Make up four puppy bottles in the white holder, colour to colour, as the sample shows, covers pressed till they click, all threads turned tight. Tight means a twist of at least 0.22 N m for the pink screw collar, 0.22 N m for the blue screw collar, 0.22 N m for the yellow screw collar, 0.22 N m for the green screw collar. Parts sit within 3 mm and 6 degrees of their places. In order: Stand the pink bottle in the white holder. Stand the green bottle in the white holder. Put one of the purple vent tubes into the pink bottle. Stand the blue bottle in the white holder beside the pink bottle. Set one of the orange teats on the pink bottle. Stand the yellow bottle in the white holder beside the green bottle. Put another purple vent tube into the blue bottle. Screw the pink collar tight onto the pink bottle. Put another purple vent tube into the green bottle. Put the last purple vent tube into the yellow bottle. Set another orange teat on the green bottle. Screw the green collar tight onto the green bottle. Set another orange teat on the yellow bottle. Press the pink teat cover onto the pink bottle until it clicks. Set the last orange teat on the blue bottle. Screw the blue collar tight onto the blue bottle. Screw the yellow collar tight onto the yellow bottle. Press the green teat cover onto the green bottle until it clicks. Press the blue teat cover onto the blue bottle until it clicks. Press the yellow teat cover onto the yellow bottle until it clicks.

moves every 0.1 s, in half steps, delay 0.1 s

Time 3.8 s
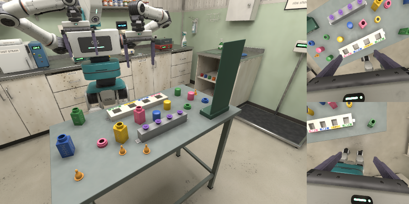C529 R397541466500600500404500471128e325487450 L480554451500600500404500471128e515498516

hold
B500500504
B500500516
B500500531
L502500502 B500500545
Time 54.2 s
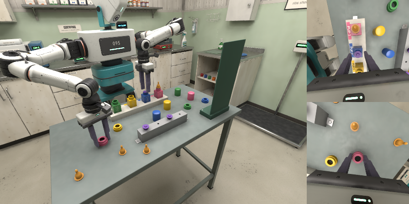C529 R438615373500600500435500424046e366530387 L484590457500600500562500421050e537507508

R547444568500478500500e532474496 L561438521500486500500e519468569
R554452581500476502500 L581456528500486500500e524486579
R558456583502476500500 L592474530500486500500
R558462585502476500500 L596492531500484500500
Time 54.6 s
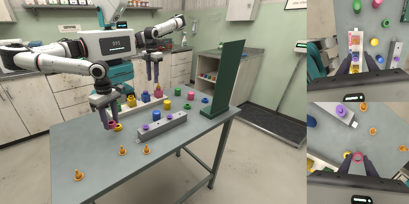C529 R449604390500600499449500414046e375525387 L501580462500600500570500428050e542504525

R558462585502476500500 L596502531500484500500
R558462585500476500500 L596512533502486498500
R558462583500476500500e571474509 L596516533502486498500
R558462583502476500500e577474514 L596516531502486498500
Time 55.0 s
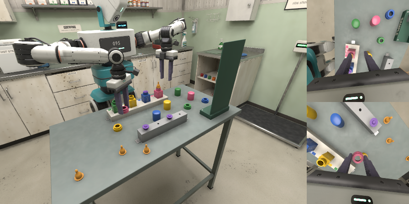C529 R462596408500600499465499406046e390520388 L521582469500600500577500437050e546510540

R558462585502476500500e575474518 L596516531500484498500
R558462585502476500500 L596518531500484500500
R558462585500476500500 L596518533500486500500
R560460583500476498500 L594520531500486498500e500516534
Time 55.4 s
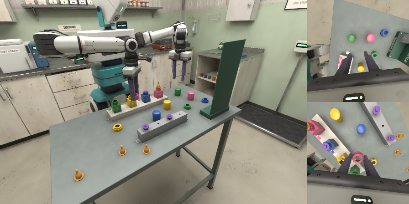C529 R475587427499600500483500401046e408515393 L542586476499600500584501446050e547515552

R558462583500476498500 L594522531500486498500e497508528
R558462583502476500500 L590530530500486498500e499512520
R558462585502476500500 L581538526500486498500
R560466585500476498500 L559544519500488498500
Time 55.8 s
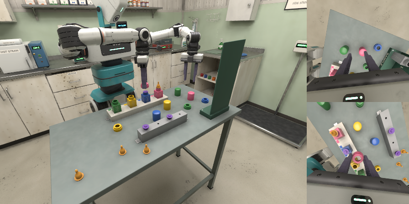C529 R487579446499600500502500400046e425511404 L562592483500600500589500455050e546518556

R560474585500476498500 L533542510500492498500
R560488587500476498500 L512524503500496498500
R558508583500476498500
R545544566500476498500
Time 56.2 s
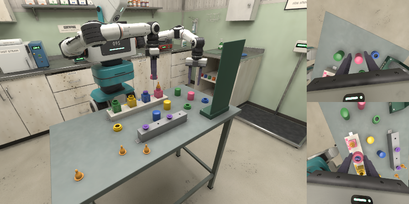C529 R500576464499600500520500402046e440511420 L566598485500600500591500459050e547520556

R528574541502480498500 L498500500500500500500
R513576519502488500500
R504562504
R500538500 L500500500
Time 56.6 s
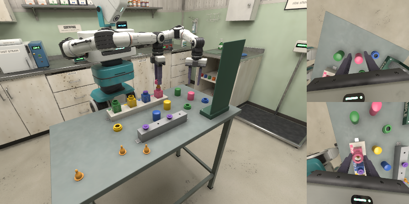C529 R504591470499600500530500404046e445519424 L566598485500600500591500459050e547520557

R500516500
R500504498
hold
hold
hold
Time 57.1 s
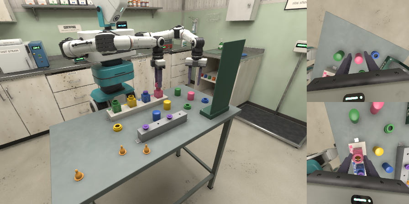C529 R504593470500600500529500404046e445520424 L566598485500600500591500459050e547520556

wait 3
R500504498
R500508498500502500500e500498500
R500512500500516500500e500494502
R500512500500530498500e500496500
R500512500500536500500e500502500
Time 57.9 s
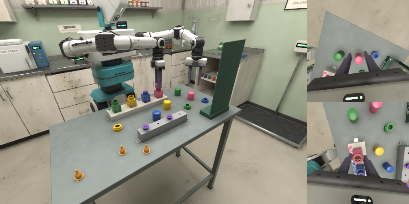C529 R504595470500600500521500402046e445520424 L566598485500600500591500459050e547520556

R500510500500534500500e500508498
R500508500500520500500e500502500
R500502500e500498500
R500500500500502500500
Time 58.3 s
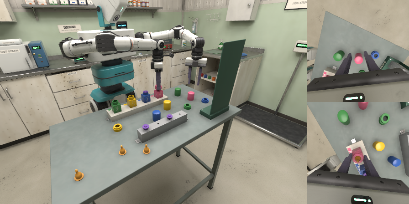C529 R504597470500600500502500400046e445520424 L566598485500600500591500459050e547520556

hold
hold
hold
R500500500
R500502500500506500500
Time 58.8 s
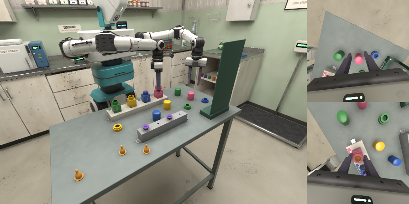C529 R504597470500600500501500400046e445520424 L566598485500600500591500459050e547520556

R500502500500544500500
R500502500500586500500
R500502500500606500500
R500502500500610500500
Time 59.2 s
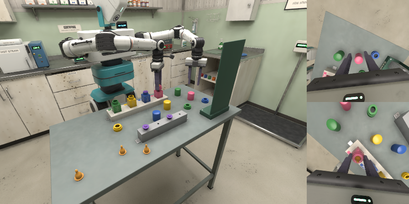C529 R504597470500600500450500413046e445519424 L566598485500600500591500459050e547520556

R500502500500610500500
R500502500500610500500
R500502500500610500500
R500502500500610500500e498484504
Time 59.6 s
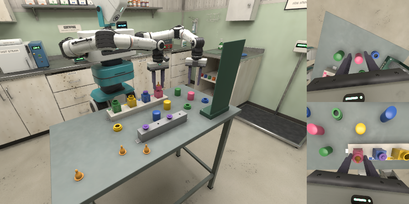C529 R504597470500600500403500478046e446517425 L566598485500600500591500459050e547520556

R500502500500608500500
R500502500500608500500
R500502500500610500500
R500502500500610500500
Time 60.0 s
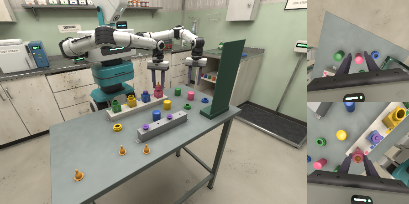C529 R504597470500600500417500556046e445514426 L566598485500600500591500459050e547520556

R500502500500610500500e498478508
R500502500500610500500
R500502498500610500500
R500502498500610500500
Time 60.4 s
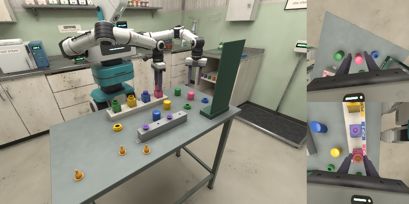C529 R504597470500600500485500599046e445509428 L566598485500600500591500459050e547520556

R500502500500608500500e500488508
R500502500498608500500e500498504
R500502498498610500500
R500502498500610500500e502504498
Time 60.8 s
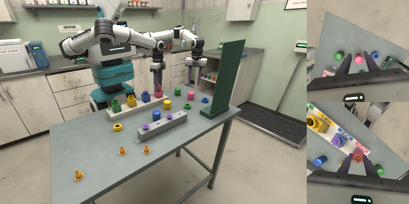C529 R504597470500600500562500578046e445507429 L566598485500600500591500459050e547520556

R500502498500610500500
R500502498500610500500e502506498
R500502498498610500500
R500502498500610500500e502498504
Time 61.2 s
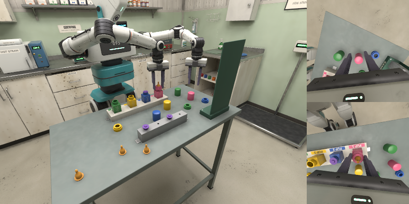C529 R504598470500600500600500507046e445507429 L566598485500600500591500459050e547520556

R500502498500608500500e502504500
R500502498500602502512
R500502500500564502500
R500502500498524500500
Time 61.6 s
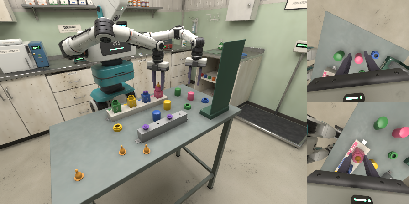C529 R504598470500600500582500443046e445507429 L566598485500600500591500459050e547520556

hold
hold
hold
R500500500500492500500
R500500500500456500500
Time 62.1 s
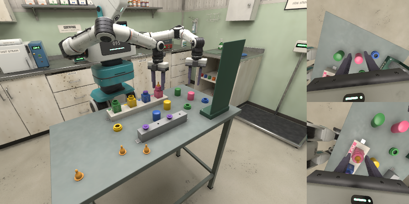C529 R504598470500600500581500442058e445507430 L566598485500600500591500459050e547520556

R500500500502418500500
R500500500502400500500
R500500500500396500500
R500500500498396500500
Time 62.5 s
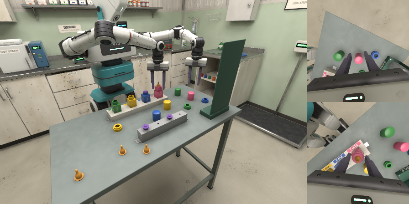C529 R504598470500600500600500499058e445511427 L566598485500600500591500459050e547520556

R500500500500396500500
R500500500500396500500
R502500500500396500500
R500500502500396500500
